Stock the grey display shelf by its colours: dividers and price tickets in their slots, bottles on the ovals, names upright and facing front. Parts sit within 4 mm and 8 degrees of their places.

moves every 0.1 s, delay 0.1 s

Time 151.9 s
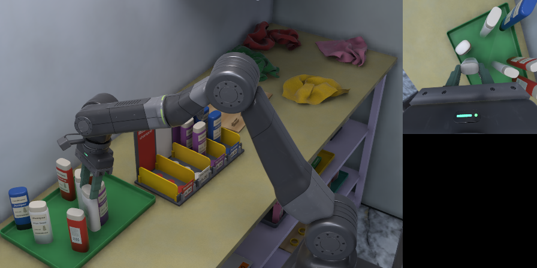C536 R430764551478597486446500584042e522667524

R539483516500517500500
R537484531500518500500
R533485540500518500500
R530486544500519500500
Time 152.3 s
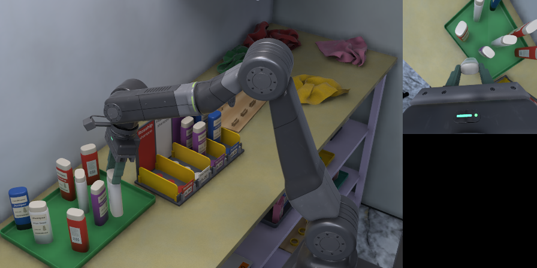C536 R446757561475596492470500596042e536660525

R527488546500519500500
R526489547500518500500
R525490547500518500500
R524491548500518500500
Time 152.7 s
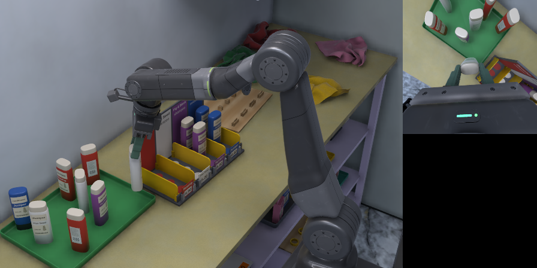C536 R458752581474596499498500600042e541659530

R524493549501518500500
R523496549501519499500
R522498549500519500500
R521502550500518500500
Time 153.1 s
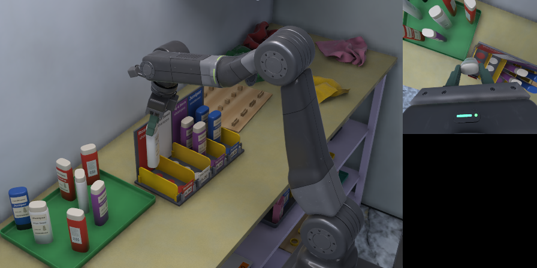C536 R468750603475597507527500596042e542660537

R519509548501518500500
R517519544501518500500
R514529533500517500500
R509536521500515500500
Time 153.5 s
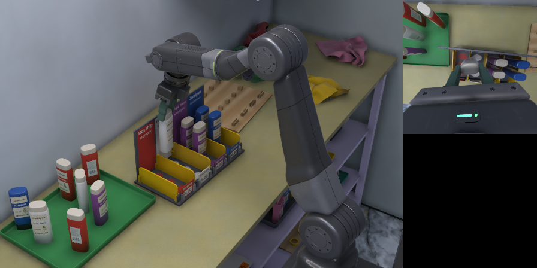C536 R476756624478597513552500585042e538665547

R504531509501509500500
R502521502
R501509498
hold
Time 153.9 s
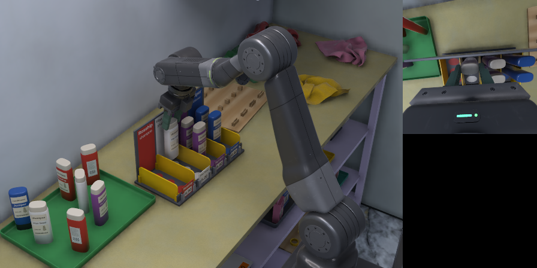C536 R477768628479597516561500579042e535667551

hold
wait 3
R500499499
R500499498
R500499498
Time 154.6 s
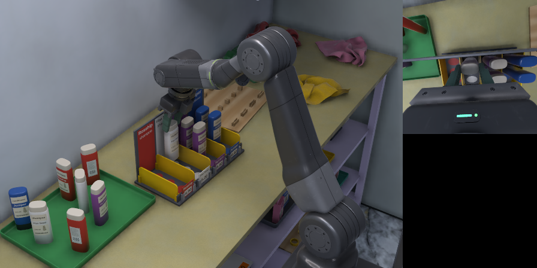C536 R477769628479597516561500579042e535667551

hold
hold
R500505499
R500512499
R500515499
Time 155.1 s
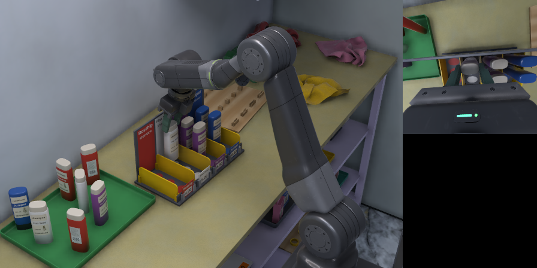C536 R477771627479597516561500579042e534668552

R501513499
R501509499
R501504499500500500512
R501501499
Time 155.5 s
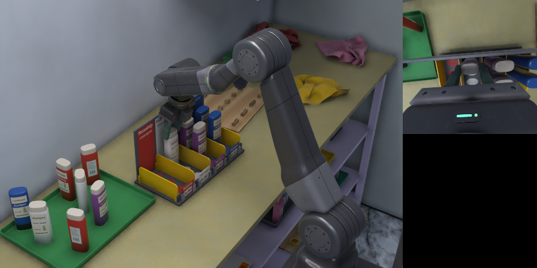C536 R477776627479597516561500579042e533669553

hold
hold
hold
hold
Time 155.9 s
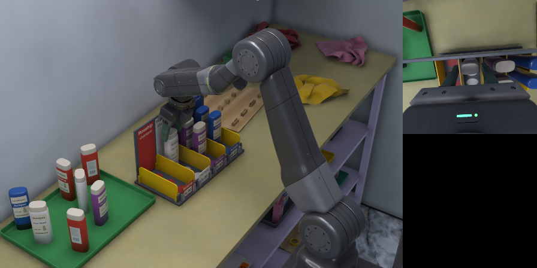C536 R477776627480597516561500579054e533670553

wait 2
R500489499
R499478497500500500504
R493469488500499500500
R486467477500497500500
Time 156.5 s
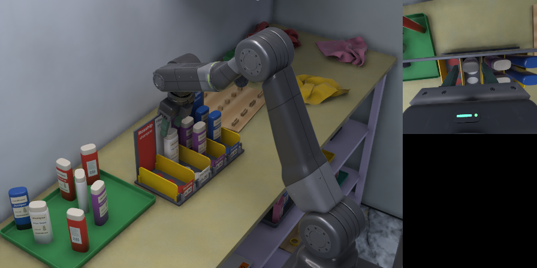C536 R476768625479597516561500579057e535667550

R479471467500496500500
R474479460500496500500
R470486458500496500500
R468490458500495500500
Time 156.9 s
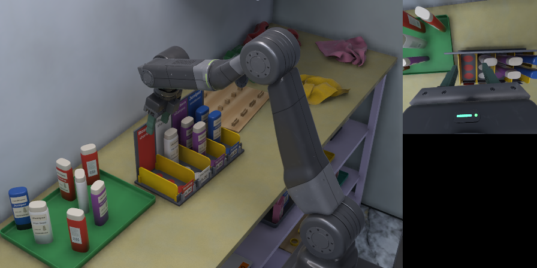C536 R464758609479597515556500583058e535663540

R466494458500495500500
R466497458500496500500
R466500459500496500500
R465502459499495501500
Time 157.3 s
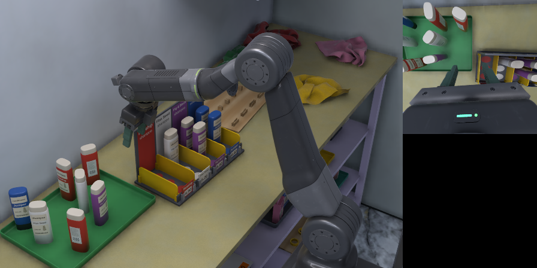C536 R449757591478597514550499587058e530664533

R465505459499495501500
R467508460500496500500
R470514463500496500500
R474518469500496501500
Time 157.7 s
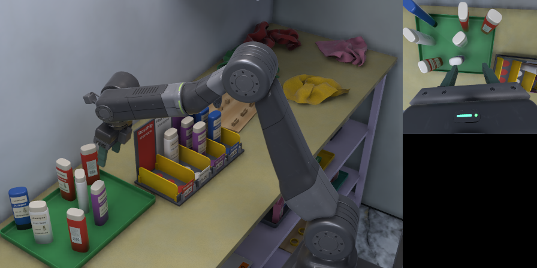C536 R434761574478597512544499590058e522667527

R484518480500497501500
R493515490
R499509497499499500500
hold
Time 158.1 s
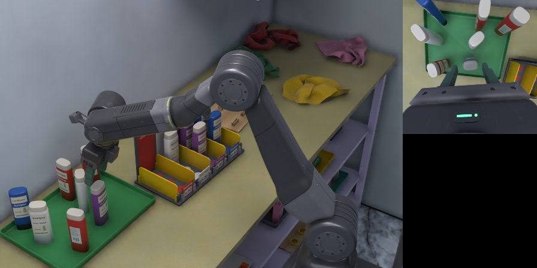C536 R429768568477597511542499591058e518669526

hold
R501499500
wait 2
R502499501
hold
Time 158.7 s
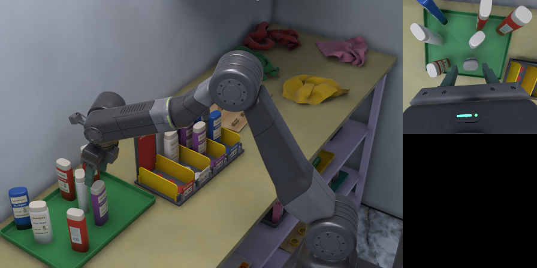C536 R429768568477597511541500591058e517670526

hold
hold
R502508500
R502517500
R501520500
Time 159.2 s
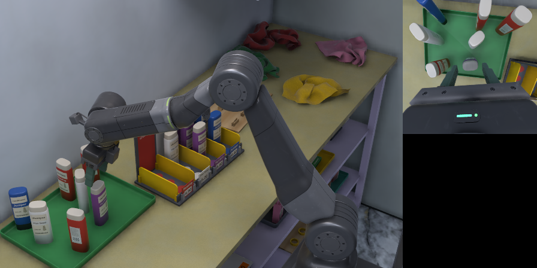C536 R429771568477597511541500591058e516671527

R501518499
R501512499
R502506500
R501501500500501501500
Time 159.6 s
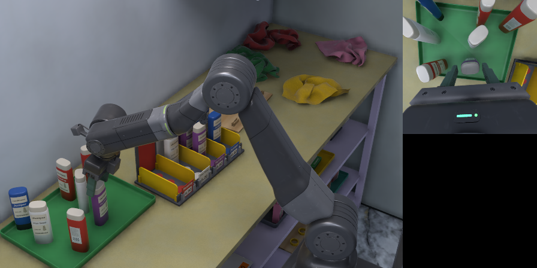C536 R429778568477597511541500591058e514672527

hold
R501499500
R502499500500500500480
hold
R501499500
hold
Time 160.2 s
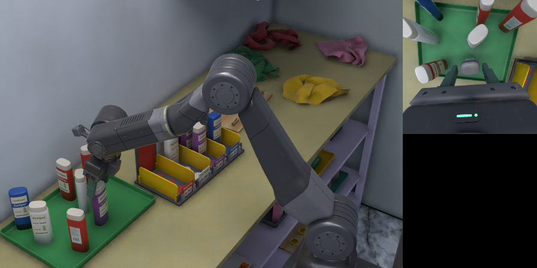C536 R429778568476597511542500591058e514672527

hold
hold
hold
hold
R501488500
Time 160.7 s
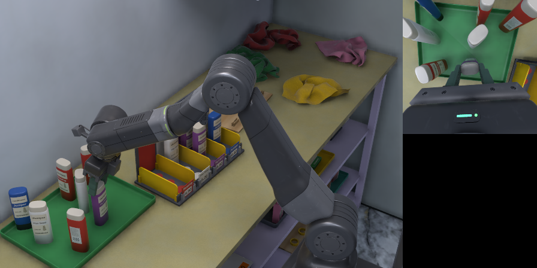C536 R429778568476597511542500591042e514672527

R504476501
R514466506500501500500
R526463512500503500500
R538469518500503500500
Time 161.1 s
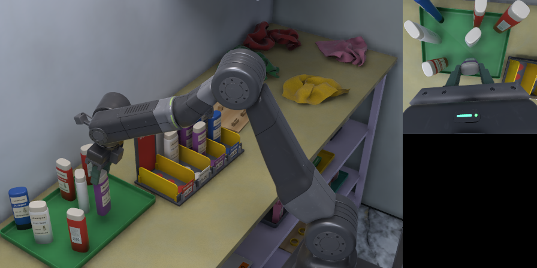C536 R435765571477597511544500590042e522667527

R546478523500503500500
R549485527500504500500
R549489528501504500500
R549492528501503500500
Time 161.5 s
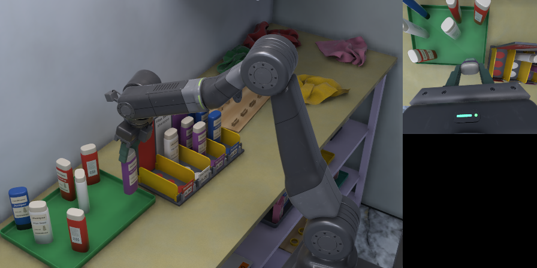C536 R455758582477596513549500587042e537660528

R549493528500503499500
R549494529500504499500
R548494530500504500500
R546494532500504500500
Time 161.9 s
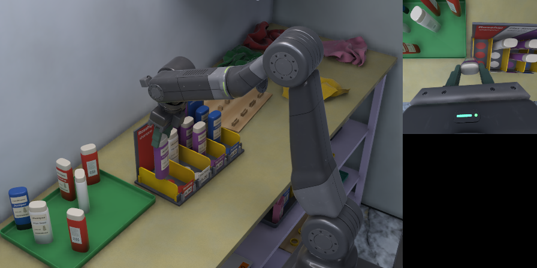C536 R477756595478596514553500585042e549657529

R545495534500503499500
R542496537501503499500
R539498540501504500500
R536502543500504500500
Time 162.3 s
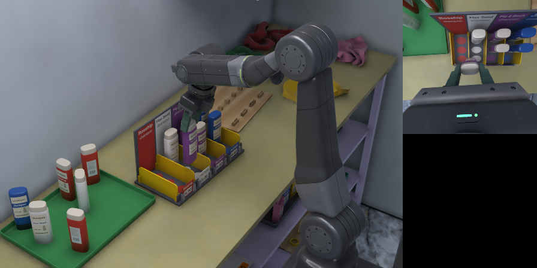C536 R495754612479597515557500582042e554656534

R532507543500503500500
R525520536501503500500
R518530526501503500500
R510529513
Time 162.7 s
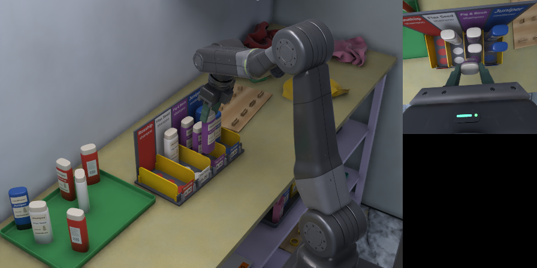C536 R507763628479596516561500579042e552660545

R504522503500501500500
R501511499
hold
hold
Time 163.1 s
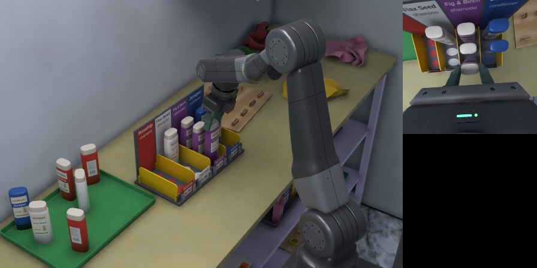C536 R508769629479597516562500579042e550661548

hold
hold
R500498498
R499498498
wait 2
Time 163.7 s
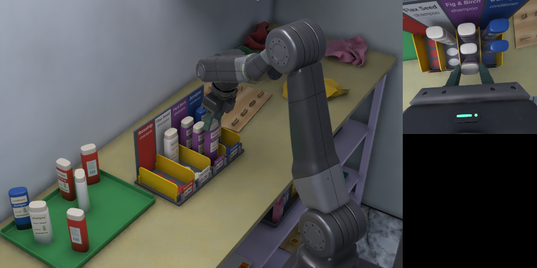C536 R507769629479597516562500579042e550661548

hold
R501506498
R501512498
R501514499
R500513499
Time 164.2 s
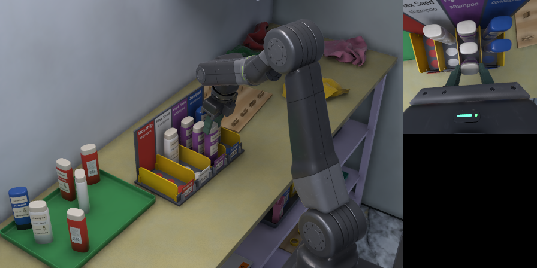C536 R507773629479596516562500579042e549662550

R500509499
R501505499500500500512
hold
hold
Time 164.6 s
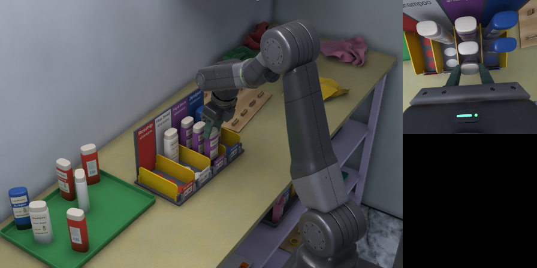C536 R507776629479597516562500579042e548663551

R500500499
hold
hold
hold
hold
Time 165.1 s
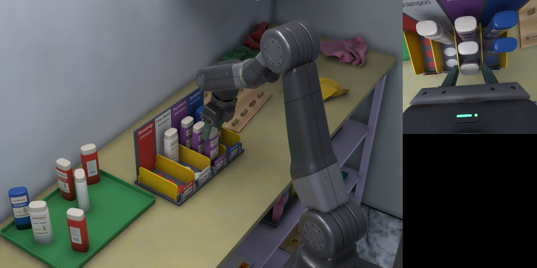C536 R507776629479597516562500579054e548663551

R501489498
R500477497500498500504
R494467492500491500500
R487463484500485500500
